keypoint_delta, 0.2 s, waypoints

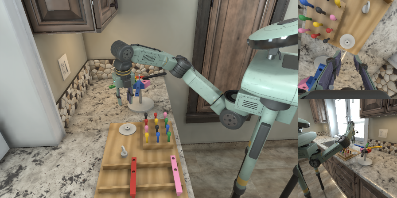R -124 457 741, -6 99 13, -88 0 -47, 36. Base. Camera 654, -1 52 85, 100 2 0

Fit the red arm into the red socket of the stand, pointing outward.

R508513449505500494500500505
